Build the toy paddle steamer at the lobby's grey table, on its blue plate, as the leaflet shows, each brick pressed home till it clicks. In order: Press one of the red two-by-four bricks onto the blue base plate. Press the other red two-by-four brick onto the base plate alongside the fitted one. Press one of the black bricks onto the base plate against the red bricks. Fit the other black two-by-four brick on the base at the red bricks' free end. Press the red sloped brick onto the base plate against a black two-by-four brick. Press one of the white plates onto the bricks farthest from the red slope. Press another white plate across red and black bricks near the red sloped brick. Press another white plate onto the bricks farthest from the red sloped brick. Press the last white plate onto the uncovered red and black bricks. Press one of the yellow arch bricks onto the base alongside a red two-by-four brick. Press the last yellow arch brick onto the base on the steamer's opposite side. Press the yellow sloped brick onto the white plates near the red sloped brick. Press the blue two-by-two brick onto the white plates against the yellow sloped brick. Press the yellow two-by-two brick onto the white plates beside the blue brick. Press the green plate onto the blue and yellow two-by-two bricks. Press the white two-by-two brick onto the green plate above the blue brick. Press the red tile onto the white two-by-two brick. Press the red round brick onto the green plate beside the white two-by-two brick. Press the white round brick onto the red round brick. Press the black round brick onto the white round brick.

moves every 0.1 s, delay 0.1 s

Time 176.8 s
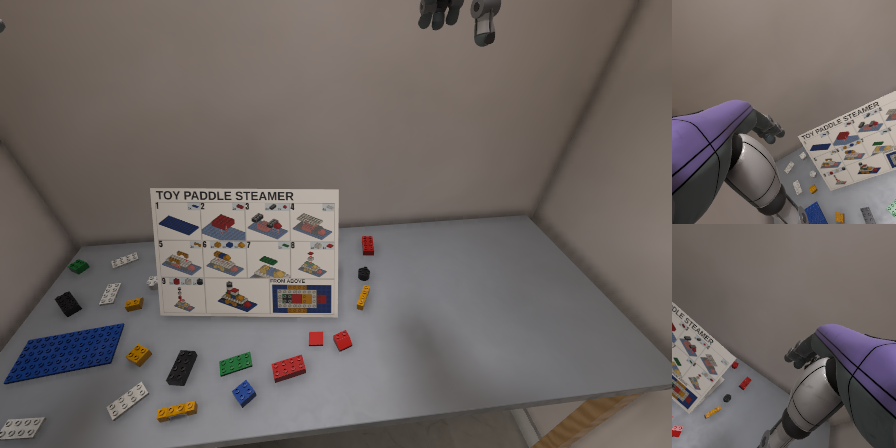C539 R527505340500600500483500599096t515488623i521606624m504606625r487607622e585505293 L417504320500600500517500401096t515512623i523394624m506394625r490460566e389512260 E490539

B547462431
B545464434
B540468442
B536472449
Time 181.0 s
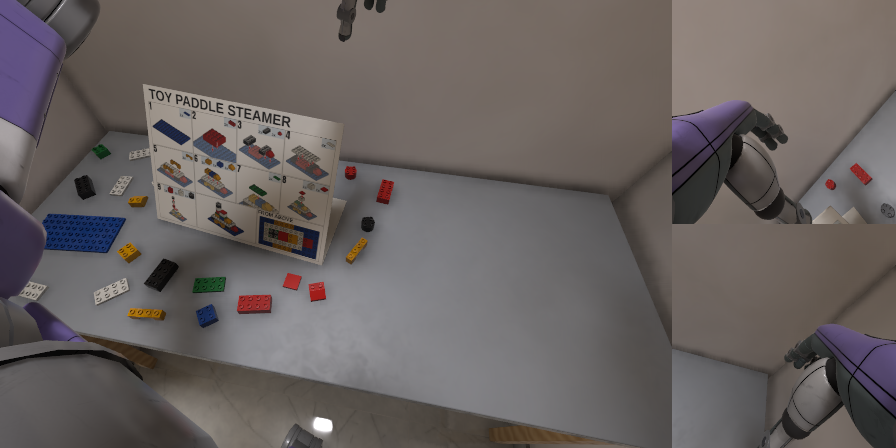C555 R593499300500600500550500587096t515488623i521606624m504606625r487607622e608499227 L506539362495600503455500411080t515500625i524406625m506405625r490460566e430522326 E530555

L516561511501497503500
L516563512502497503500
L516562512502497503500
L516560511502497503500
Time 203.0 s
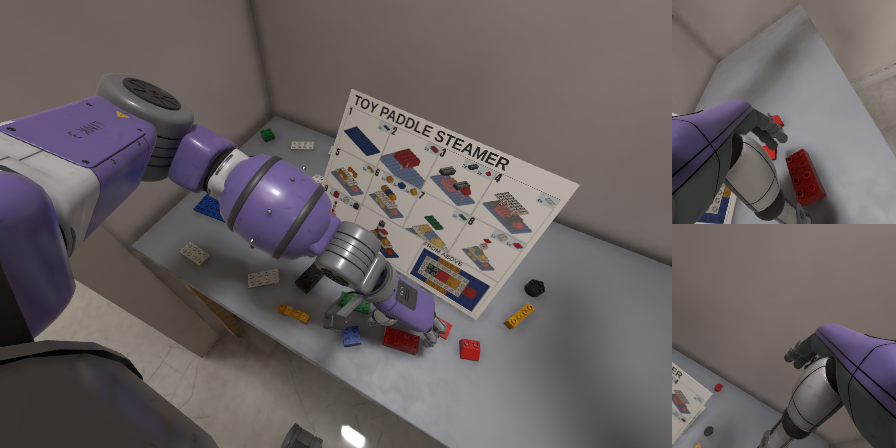C555 R593499300500600500550500587096t515488623i521606624m504606625r487607622e608498227 L527635289500600500404500528081t515501624i524405625m506405626r490460566e441554323 E530555

L502501497500501500500
L500500500
hold
L500502501t500497500i500504500m500502499
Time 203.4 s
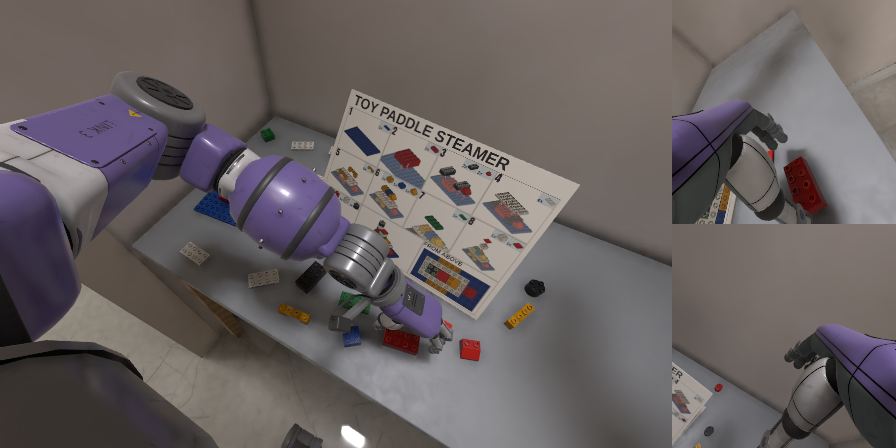C555 R593499300500600500550500587096t515488623i521606624m504606625r487607622e608499227 L528635288500600500405500531081t515501624i524405625m506405626r490460566e445554324 E530555

L499514501t500495500i500506500m500504499
L499525501t500495500i500506500m500505500
L499522501t500495500i500506500m500505500
L500513501t500495500i500506500m500505500
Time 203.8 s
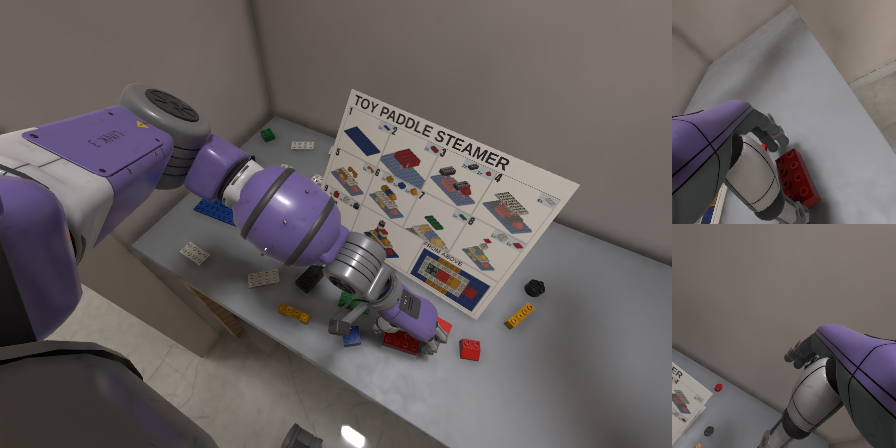C555 R593499300500600500550500587096t515488623i521606624m504606625r487607622e608499227 L528640288500600500405500531073t515497624i524410625m506409625r490460566e445556322 E530555

L500505500500500500500t500495500i500506500m500505500
Lt500495500i500506500m500505500
L500500500t500495500i500501500m500505500
Lt500501500m500505500
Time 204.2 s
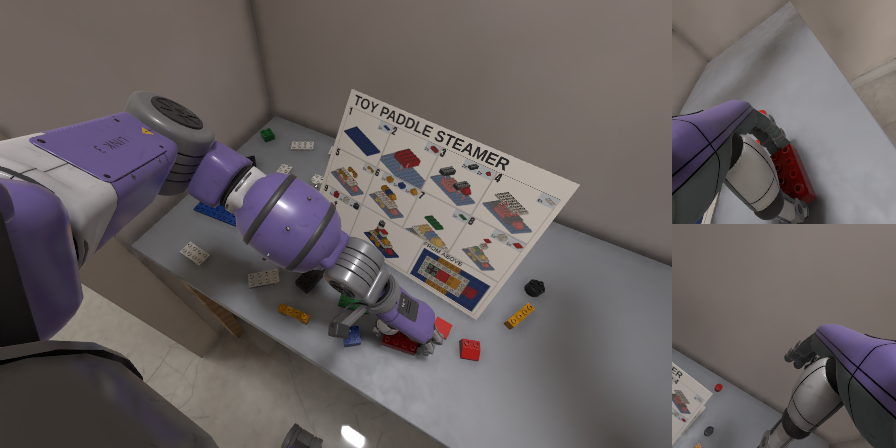C555 R593499300500600500550500587096t515488623i521606624m504606625r487607622e608499227 L528644288500600500405500531062t515492624i524416625m506415625r490460566e446558322 E530555

Lt500494500i500503500m500502500
Lt501480498i499511499m500508498r500499498
Lt502465494i499516498m500514497r500500497
Lt503462492i498518498m500517496r500500497
Lt503462492i498520497m500518496r500500497
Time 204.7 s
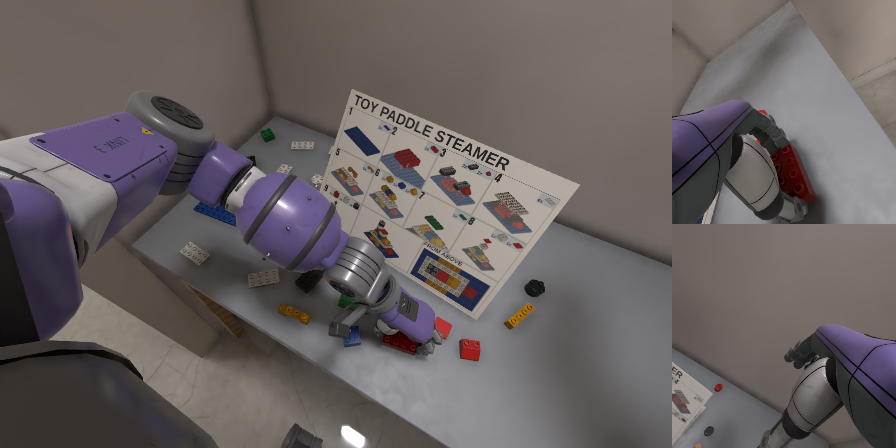C555 R593499300500600500550500587096t515488623i521606624m504606625r487607622e608499227 L528644288500600500405500531058t515490624i524418625m506417625r490460564e446558322 E530555

Lm499519496r500500497
Lr500500497
Lr500500497
L500498500
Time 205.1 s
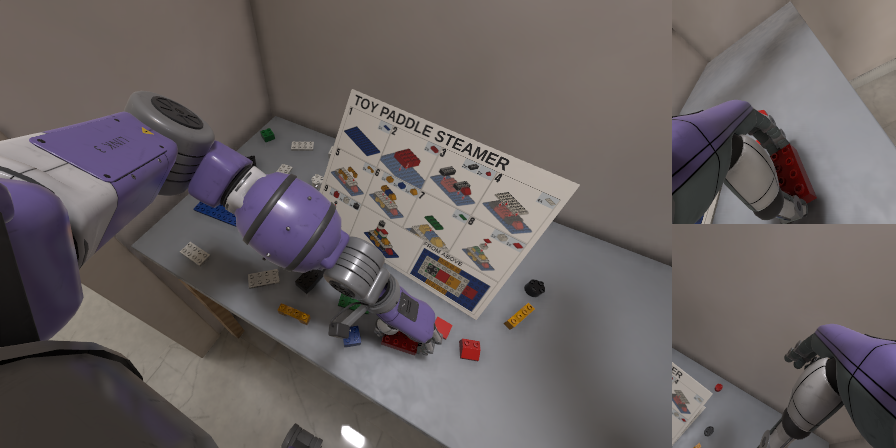C555 R593499300500600500550500587096t515488623i521606624m504606625r487607622e608499227 L528644288500600500405500531057t515490624i523418625m506418625r490460560e446558322 E530555

L498490501500498500500t503462491m500518496r500499497
L495480504500494499500
L485476511500486498500
L474477519500478497500r500499499
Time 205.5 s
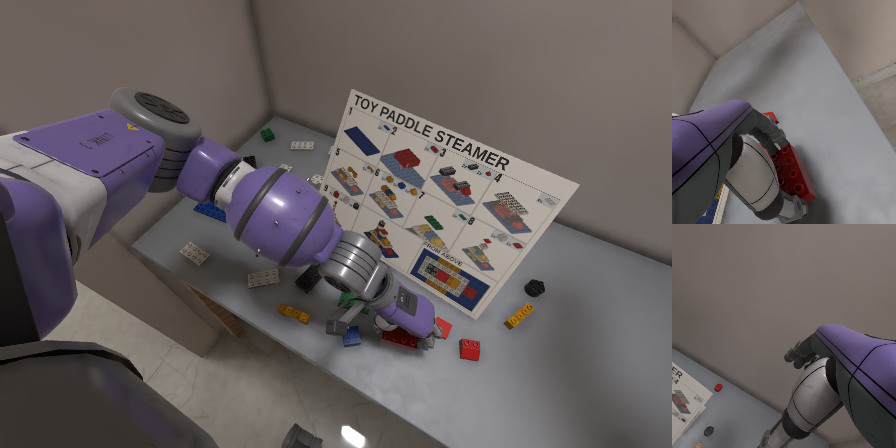C555 R593499300500600500550500587096t515488623i521606624m504606625r487607622e608499227 L526638289501600500403501524057t515490624i523418625m506418625r490459557e442557322 E530555

L467482525500473496500
L464487527501470496500e447499477
L465491527501468497500t502462491r500499499e455498476
L467494526501468497500e463498477
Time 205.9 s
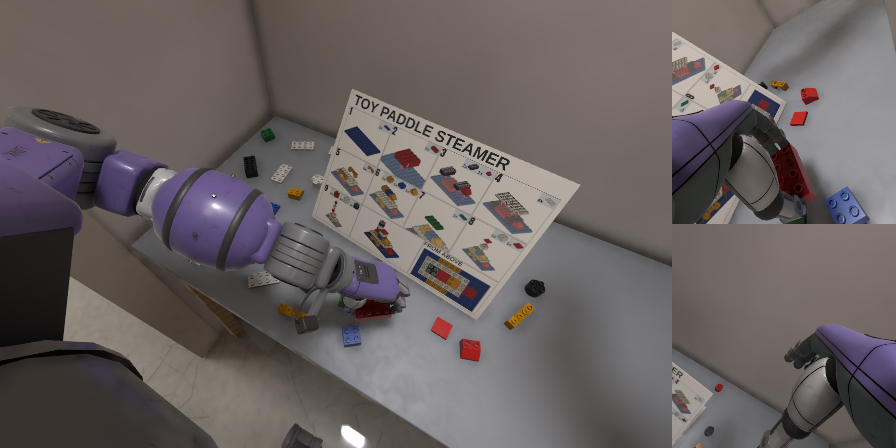C555 R593499300500600500550500587096t515488623i521606624m504606625r487607622e608498227 L512631300506600502402506483057t515490624i523418625m506418625r490458556e420557314 E530555

L469496525502469497500e471498480
L469497524503468497500e477498483
L471497524503468498500
L471497524502468499500
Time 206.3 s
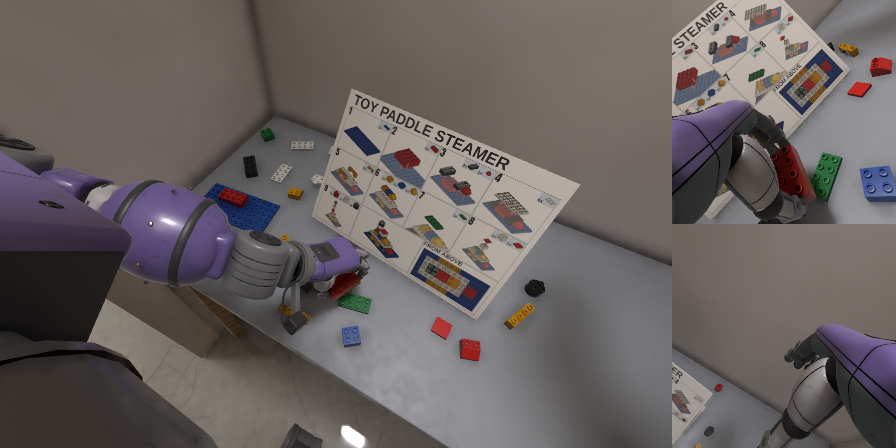C555 R593499300500600500550500587096t515488623i521606624m504606625r487607622e608498227 L500629310508599507417511445057t515490624i523418625m506418625r490457556e406556305 E530555

L471498524501468499500
L473499523501469499500
L472500523501468500500
L472500523501469501500
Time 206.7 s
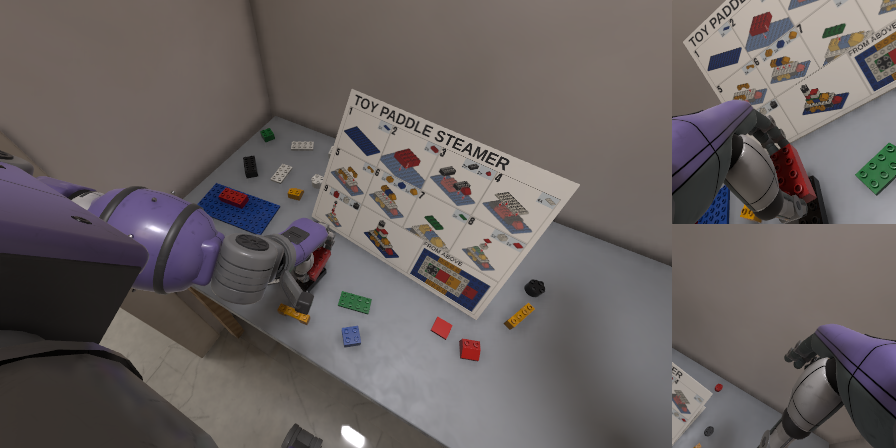C555 R593499300500600500550500587096t515488623i521606624m504606625r487607622e608498227 L488627321506599513452514413057t515490624i523418625m506418625r490457556e403556302 E530555

L471500524500469501500
L471500525499468501500e505502504
L471501525499468501500e506501505
L470501526498469500500
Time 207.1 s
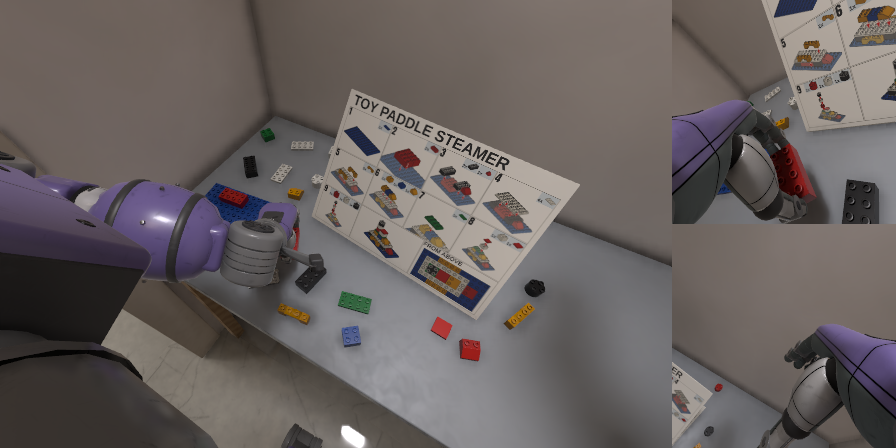C555 R593499300500600500550500587096t515488623i521606624m504606625r487607622e608498227 L475627331499599514497514401057t515490624i523418625m506418625r490457556e403557302 E530555

L468501527497468499500
L466502528497468499500
L464502530497468499500
L462502531497469498500
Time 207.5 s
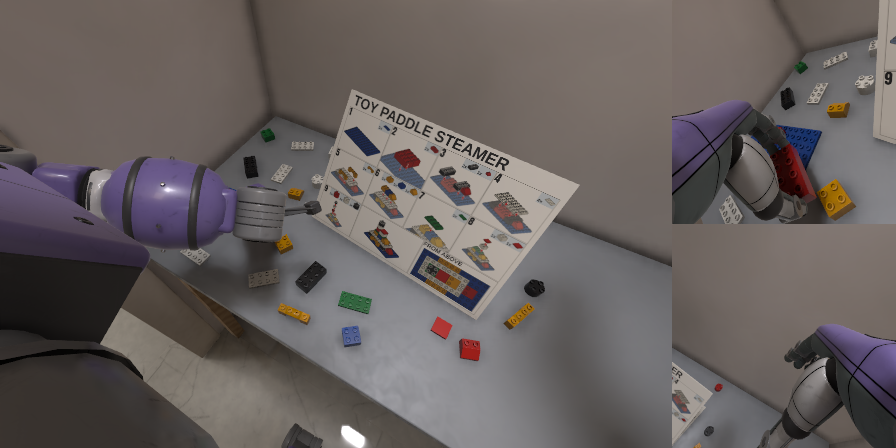C555 R593499300500600500550500587096t515488623i521606624m504606625r487607622e608499227 L459628344495600508549509413057t515490624i523418625m506418625r490457556e404557303 E530555

L459503533497469497500
L458505533498470497500e502495505
L460508531498474497500
L465509527499479497500
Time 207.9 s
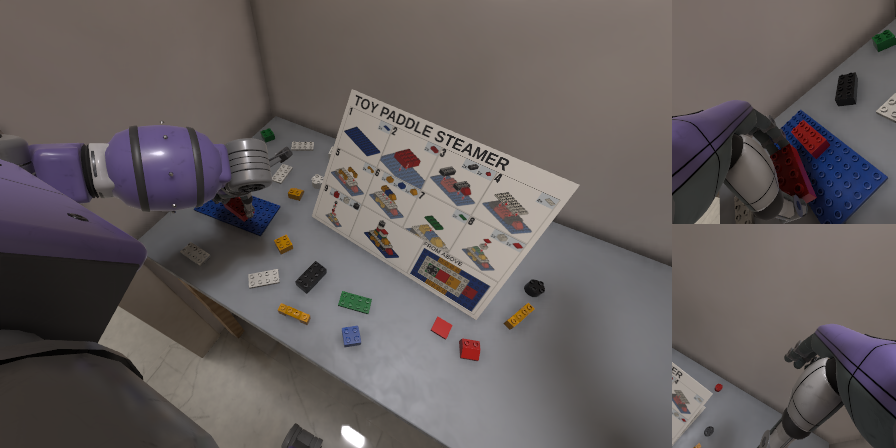C555 R593499300500600500550500587096t515488623i521606624m504606625r487607622e608499227 L441630358497600501583503444057t515490624i523418625m506418625r490457556e405555304 E530555

L476512518500486498500
L488513509500492499500
L496509503
L500503501
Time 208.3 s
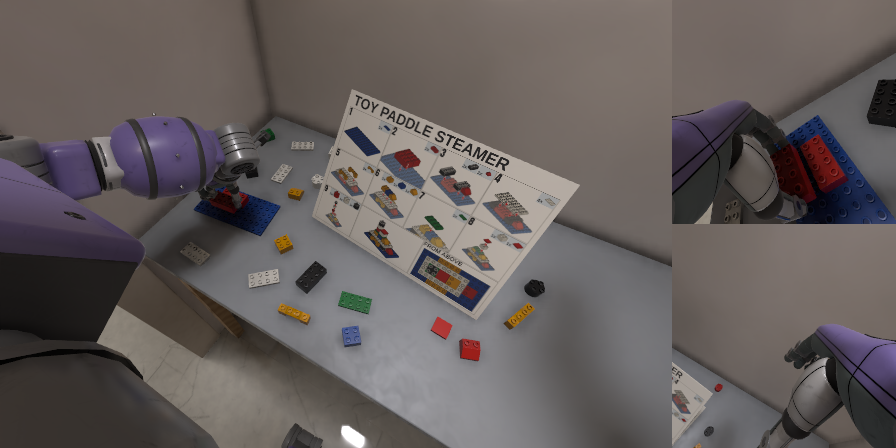C555 R593499300500600500550500587096t515488623i521606624m504606625r487607622e608499227 L433635365500600499592499460057t515490624i523418625m506418625r490457556e407557305 E530555

hold
hold
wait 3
L500499500
hold
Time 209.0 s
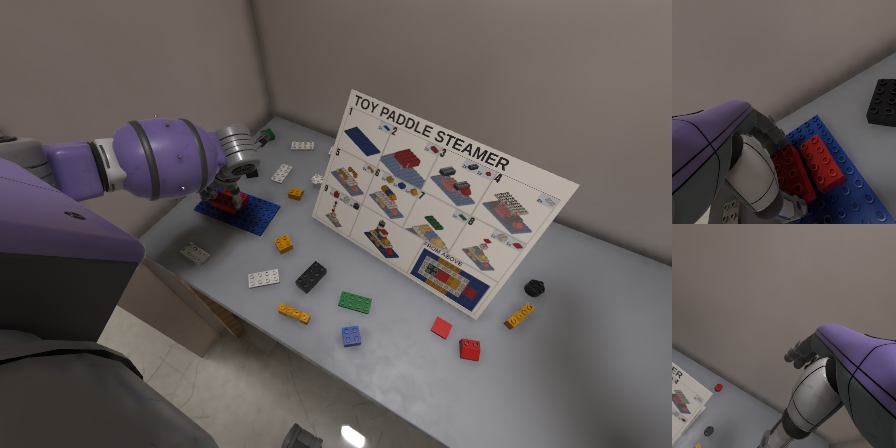C555 R593499300500600500550500587096t515488623i521606624m504606625r487607622e608499227 L432636365500600500592500460057t515490624i523418625m506418625r490457556e407557305 E530555

hold
hold
L497501502
L494503503500499500500
L495506502
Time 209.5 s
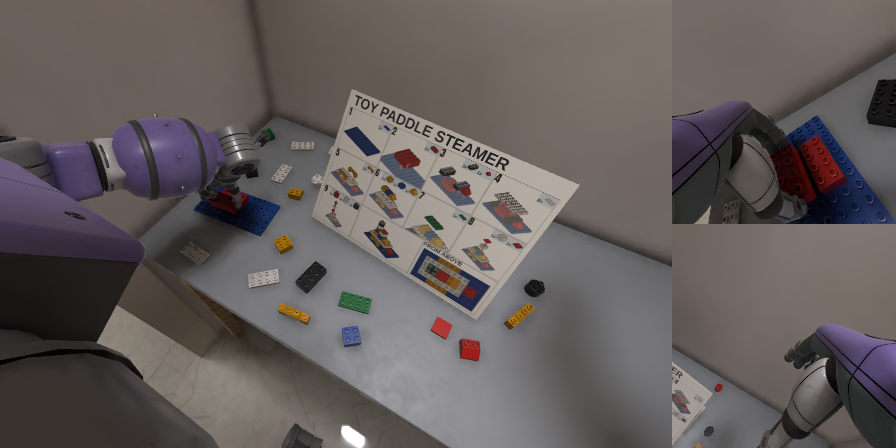C555 R593499300500600500550500587096t515488623i521606624m504606625r487607622e608499227 L432636365500600500592500460057t515490624i523418625m506418625r490457556e407557305 E530555

L498509501
L500510501
L500509501
L500507501
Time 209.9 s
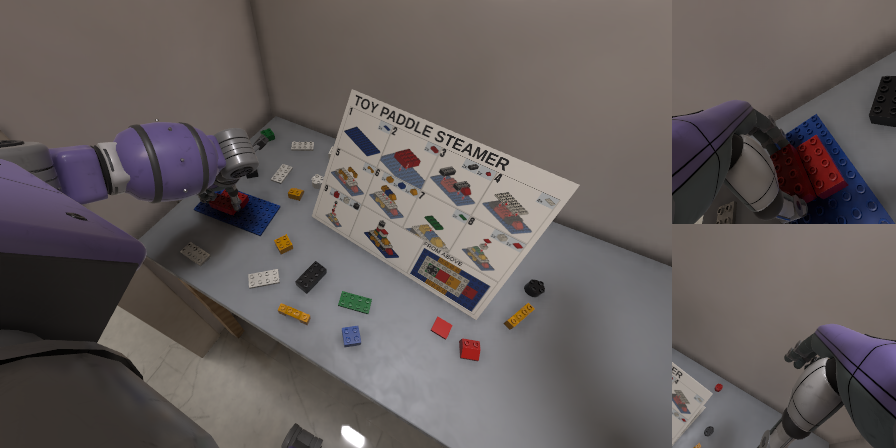C555 R593499300500600500550500587096t515488623i521606624m504606625r487607622e608499227 L431639366500600500592500461057t515490624i523418625m506418625r490457556e408559305 E530555

L500504501
L500503500
L500503500
L500504500
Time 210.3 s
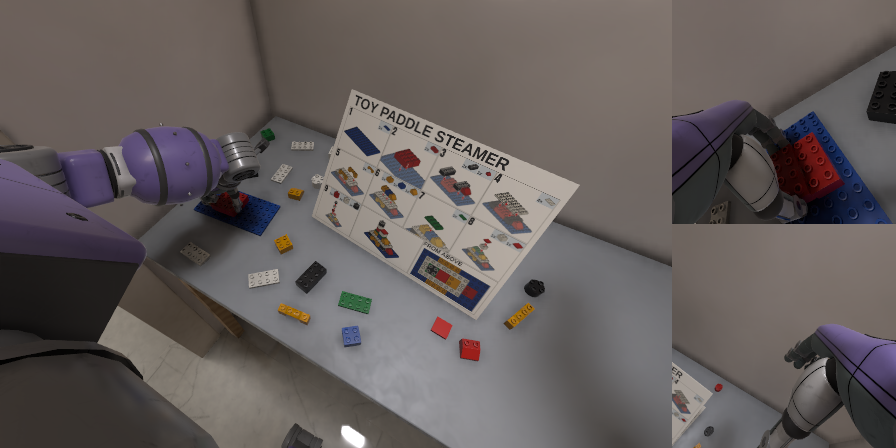C555 R593499300500600500550500587096t515488623i521606624m504606625r487607622e608499227 L431641366500600500592500461057t515490624i523418625m506418625r490457556e410560305 E530555

L500505500
L499507499
L499509498
L499512498499500500500
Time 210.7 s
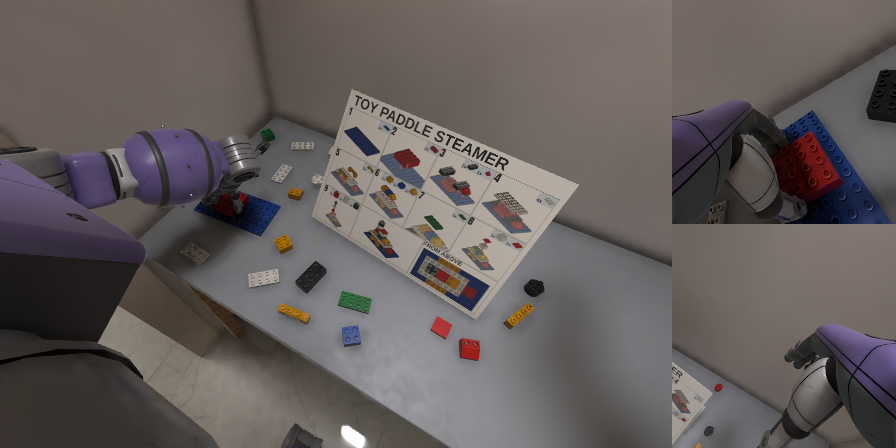C555 R593499300500600500550500587096t515488623i521606624m504606625r487607622e608499227 L431642367500600500592500461057t514490624i523418625m506418625r490457556e410561305 E530555

L499514497
hold
L499511497
hold
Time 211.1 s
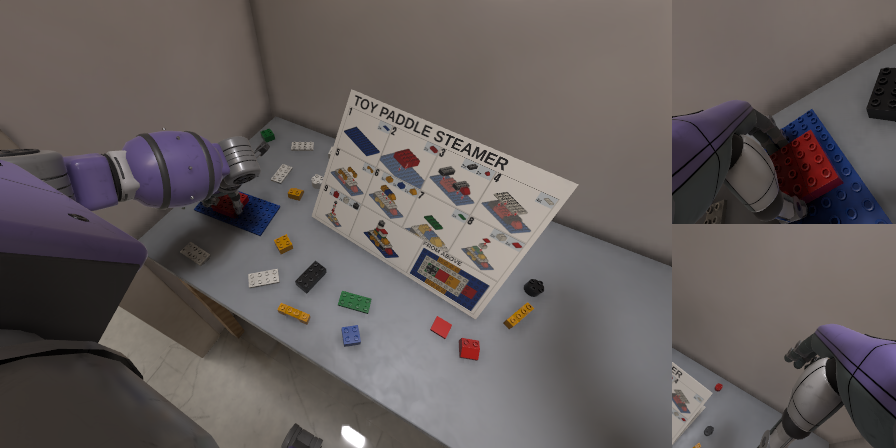C555 R593500300500600500550500587096t515488623i521606624m504606625r487607622e608499227 L430643367500600500592500461057t514491624i523419625m506418625r490457556e410561305 E530555

hold
L500505499t501480498i499510500m500509499
L501500500t500499500i500500501m500501500
L501499500t500501500i500499500m500499500
Lt500501500i500499500m500499500
Lt500501500i500498500m500498500
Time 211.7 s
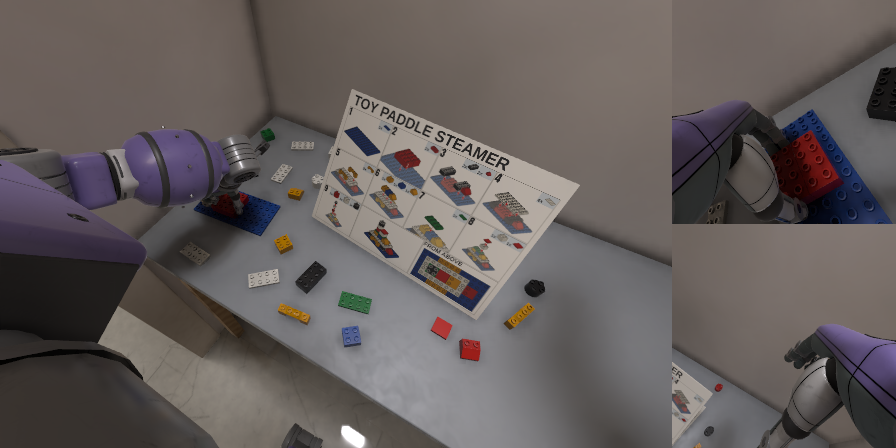C555 R593499300500600500550500587096t515488623i521606624m504606625r487607622e608499227 L431642366500600499592500461061t514493624i523417626m506417625r490457556e410561305 E530555

Lt500502500i500498500m500498500
Lt500507500i500492500m500492500r500501504
L500499501t500509500i500489500m500489500r500503506
L500490502500502500500t501506500i500492500m500492500r500502508
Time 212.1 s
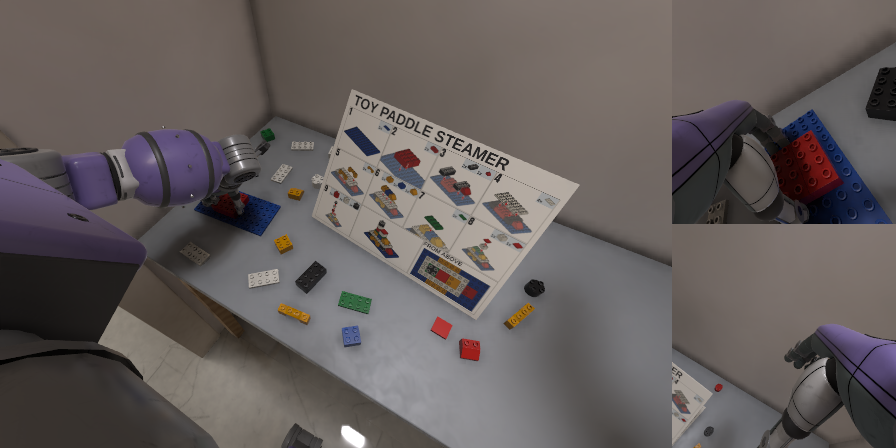C555 R593499300500600500550500587096t515488623i521606624m504606625r487607622e608499227 L431642366500600499592500461067t514496624i523414626m506413625r490457556e410561305 E530555

L501481505500505500500
L504480517500513500500r500500504
L507485530500521500500e501490508
L509491537500527500500t500499500
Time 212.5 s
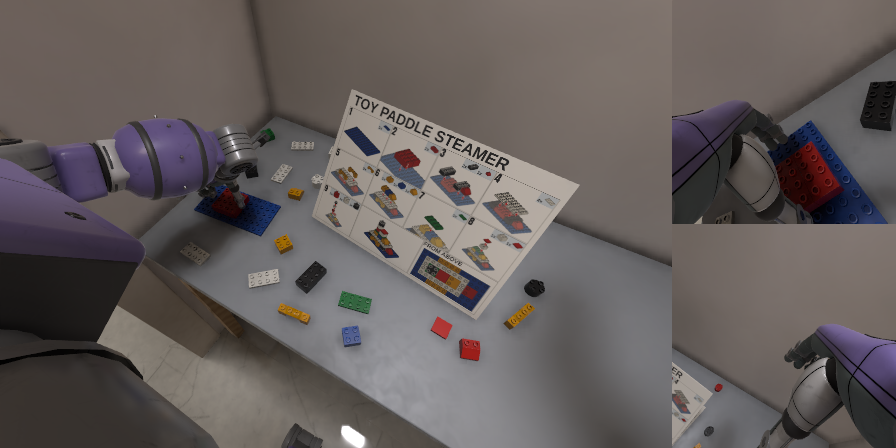C555 R593499300500600500550500587096t515488623i521606624m504606625r487607622e608499227 L432636370500600499588500452081t515502624i523406626m506406625r490460564e408558306 E530555

L509497538500530500500r500500501
L509500538501531500500
L509501538501530499500
L509502537501527499500
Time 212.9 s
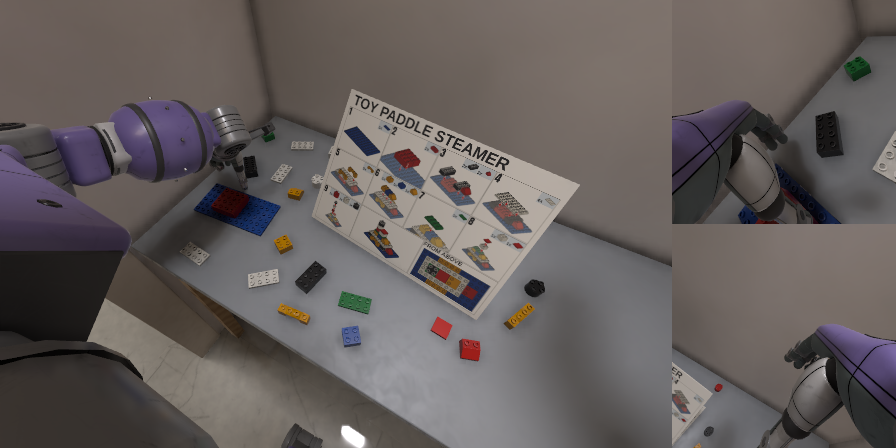C555 R593499300500600500550500587096t515488623i521606624m504606625r487607622e608498227 L435634384499600499565500424081t515501624i523406626m506406625r490460566e411556309 E530555

L509503533501523499500
L507503526501517500500
L505501520501511500500
L503501511501505500500
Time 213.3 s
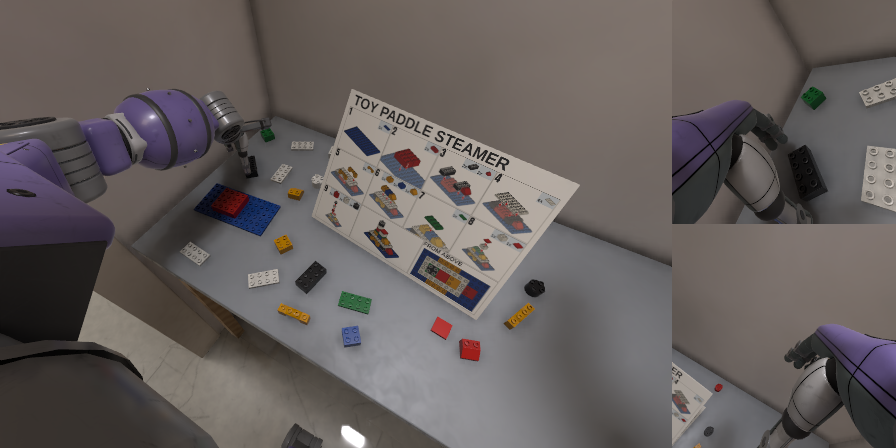C555 R593499300500600500550500587096t515488623i521606624m504606625r487607622e608498227 L439634399500600499532499405080t515501624i523406626m506406625r490460566e418557313 E530555

hold
hold
L499500500
L499502500t500496500i500502500m500503500
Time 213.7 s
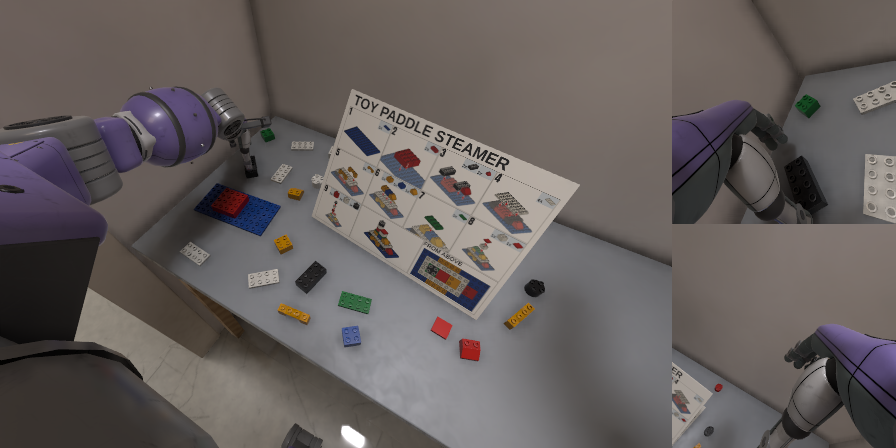C555 R593499300500600500550500587096t515488623i521606624m504606625r487607622e608499227 L440635403500600500525500403080t515501624i523406626m506406625r490460566e420558314 E530555

L499514499t500494500i500504500m500505500
L500526499500501499500t500494500i500504500m500505500
L500524499t500494500i500504500m500505500
L500514499500500500500t500495500i500504500m500505500
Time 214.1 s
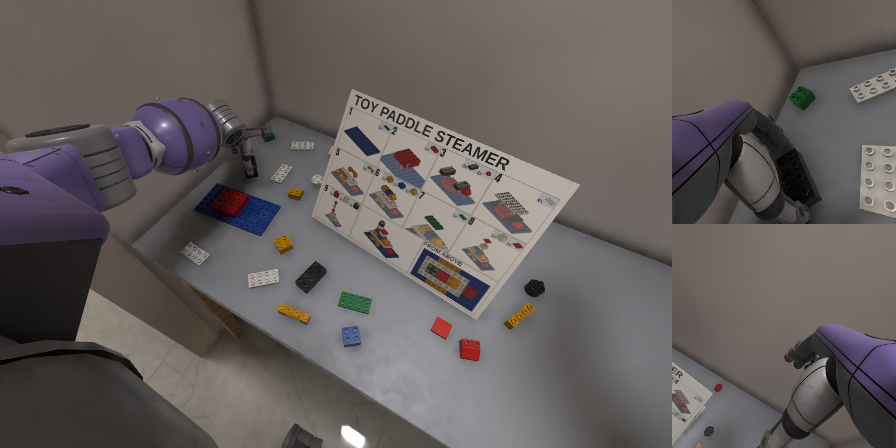C555 R593499300500600500550500587096t515488623i521606624m504606625r487607622e608499227 L440640403500600500525500403072t515496624i523409626m506410625r490460566e423561314 E530555

Lt500495500i500504500m500505500
L500502500t500495500i500504500m500505500
Lt499495500i500504500m500505500
Lt499500500i500504500m501500500
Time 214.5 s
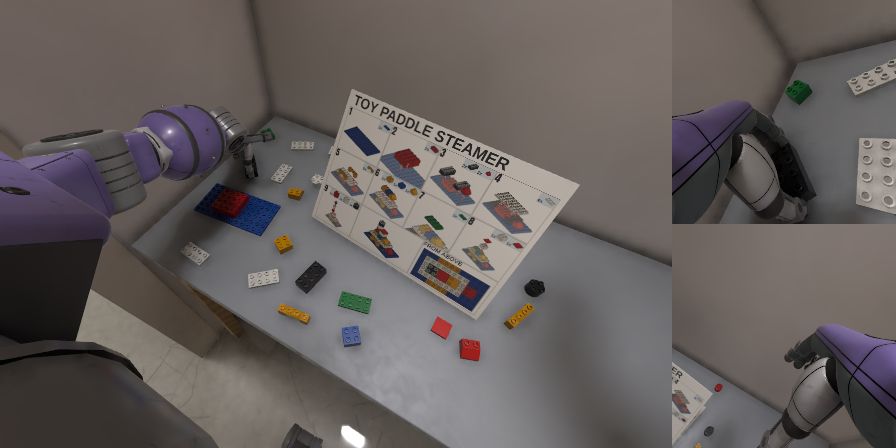C555 R593499300500600500550500587096t515488623i521606624m504606625r487607622e608499227 L440644402500600500525500403061t516491624i523414625m506415625r490460566e426562314 E530555

L500500500t500499500i501500500m501500500
Lt501485499i500505500m500507499r500500499
Lt502471496i499512499m499514498r500500497
Lt503462492i498518498m499519496
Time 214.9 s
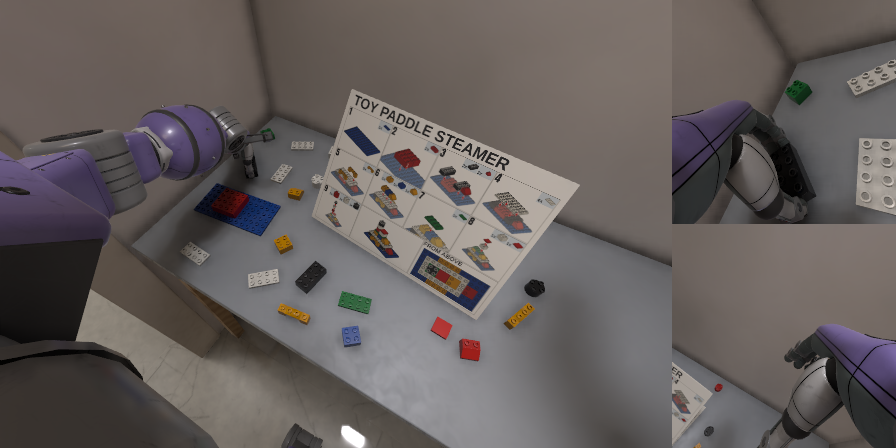C555 R593499300500600500550500587096t515488623i521606624m504606625r487607622e608499227 L440644402500600500525500403059t515490624i524415626m506415625r490460566e426562314 E530555

Lr500500497
Lt503463491i499519497m500520495r500500497
hold
Lr500500497
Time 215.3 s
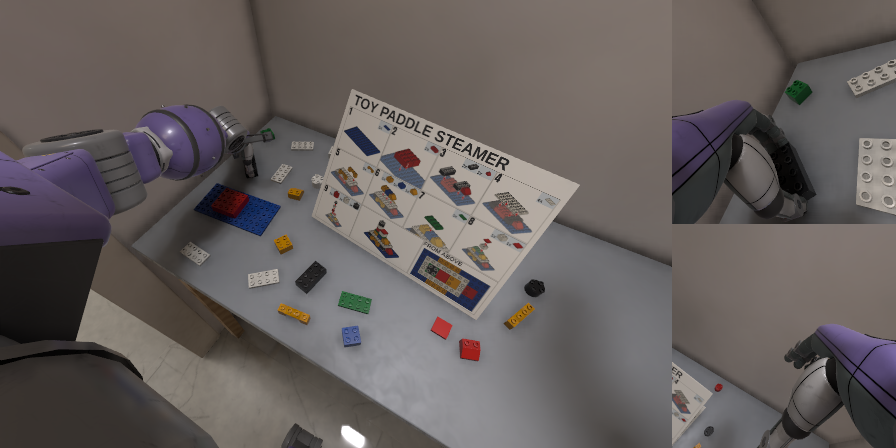C555 R593499300500600500550500587096t515488623i521606624m504606625r487607622e608499227 L440644402500600500525500403057t516488624i523416625m506416625r490460562e426562314 E530555

L500499500
L500491500i498519498r500499497
L500483500
L500481500e488488501
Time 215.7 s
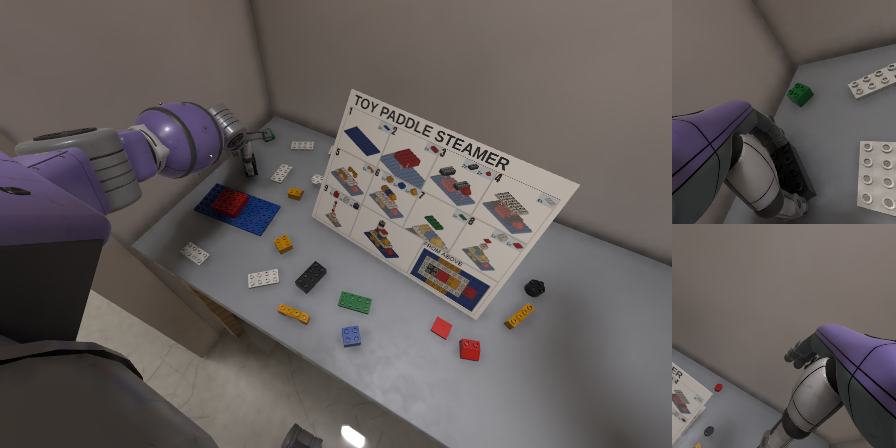C555 R593499300500600500550500587096t515488623i521606624m504606625r487607622e608499227 L439641402500600500525500403057t516489625i524416625m506416625r490459558e424562314 E530555

L500484500t502463491i499519498r500499498e491489502
L500491500e495494501
hold
L500500500
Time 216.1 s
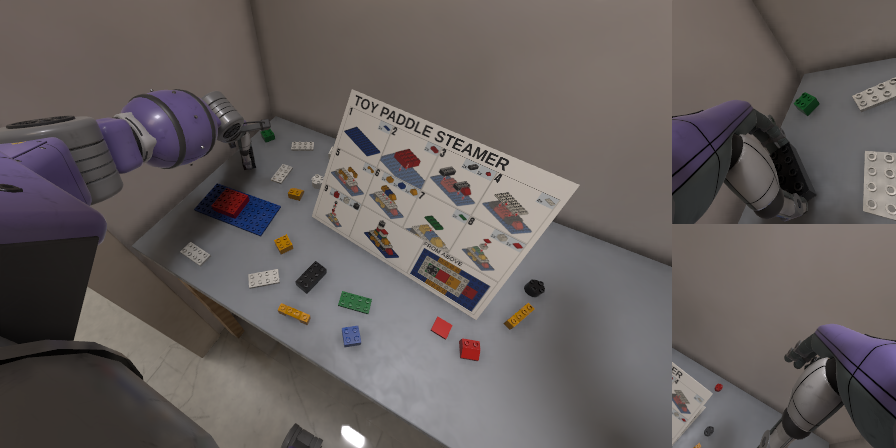C555 R593499300500600500550500587096t515488623i521606624m504606625r487607622e608499227 L440636403500600500525500403057t516488625i524416625m506416625r490458556e420558314 E530555

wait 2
Le501505498
Le502510495
Le503513494
L500500500e503513494
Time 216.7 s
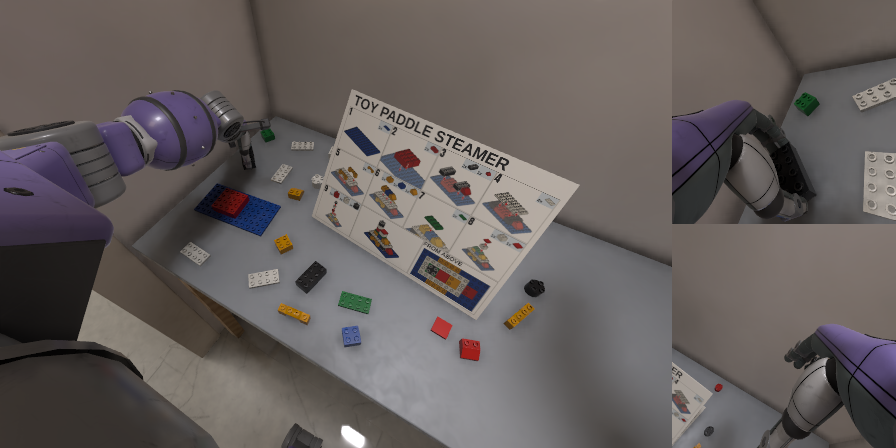C555 R593499300500600500550500587096t515488623i521606624m504606625r487607622e608499227 L440636403501600500525500403057t516488625i524416625m506416625r490458556e421560313 E530555

Le504513494
Le505513494
Le506513494
Le507514494
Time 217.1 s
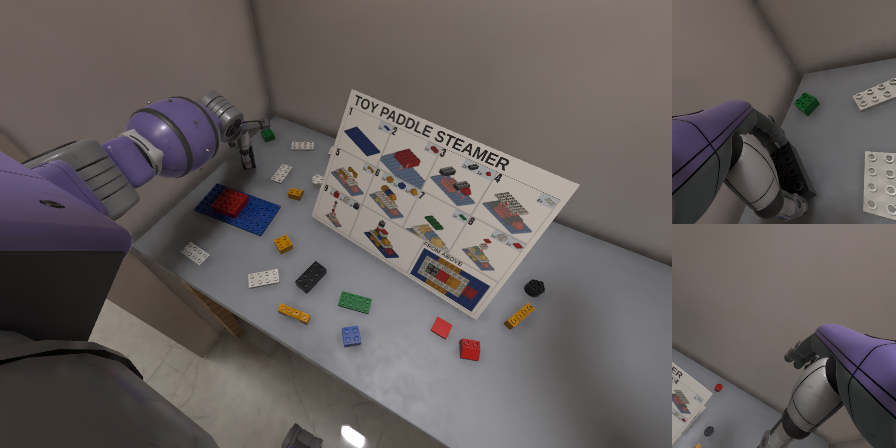C555 R593499300500600500550500587096t515488623i521606624m504606625r487607622e608499227 L440636403501600500525500403057t516488625i524416625m506416625r490458556e422565310 E530555

Le507511496
hold
hold
hold
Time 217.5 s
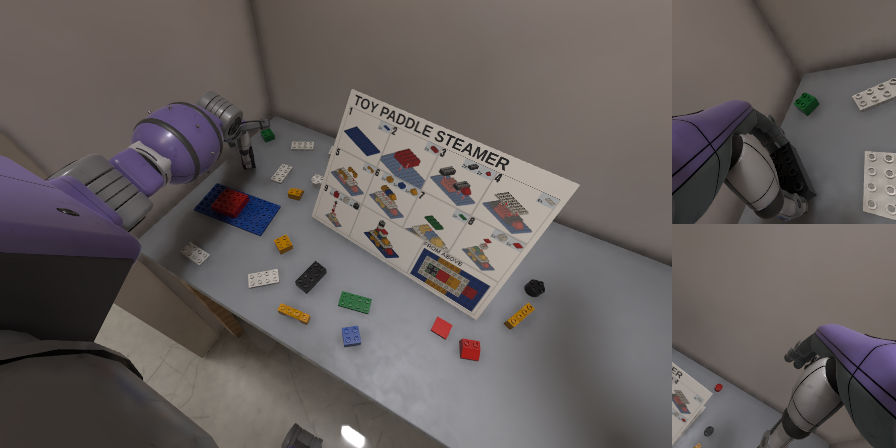C555 R593499300500600500550500587096t515488623i521606624m504606625r487607622e608498227 L439636402501600500525500403057t516488625i524416625m506416625r490458556e425570308 E530555

hold
L497492494498504499500
L492484486496509497500
L483481477494515495500
